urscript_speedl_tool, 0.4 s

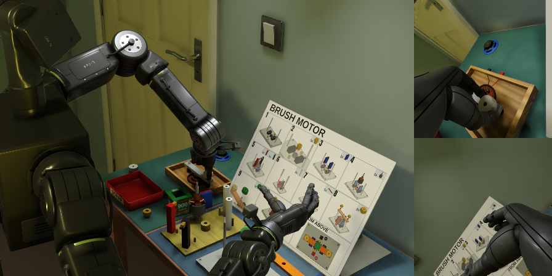R 167 634 1019, -2 -16 99, 100 -1 2, 81, tips 13 -10 103, 18 89 104, 3 90 105, -11 90 102, -24 88 86. L 4 829 1416, 0 100 1, 11 1 -99, 11, tips 14 -23 104, 12 -56 105, 6 -37 53, -9 -35 47, -18 -35 42. Base. Camera 884, 0 45 89, 100 0 0

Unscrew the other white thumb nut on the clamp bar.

speedl(in_tool([0.000, 0.000, 0.000, 0.00, 0.00, 0.00]), a=5) # right
rq_move(0) # right
set_thumb([0.000, 0.000, 0.000]) # right
set_index([0.000, 0.000, 0.000]) # right
set_middle([0.000, 0.000, 0.000]) # right
set_ring([0.000, 0.000, 0.000]) # right
set_little([0.000, 0.000, 0.000]) # right
speedl(in_tool([0.000, -0.001, -0.004, -0.01, -0.02, 0.42]), a=5) # left
rq_move(206) # left
set_thumb([-0.004, 0.025, 0.005]) # left
set_index([-0.003, -0.026, 0.005]) # left
set_middle([0.000, 0.000, 0.000]) # left
set_ring([0.000, 0.000, 0.000]) # left
set_little([0.000, 0.000, 0.000]) # left
set_base([0.000, 0.000, 0.000])
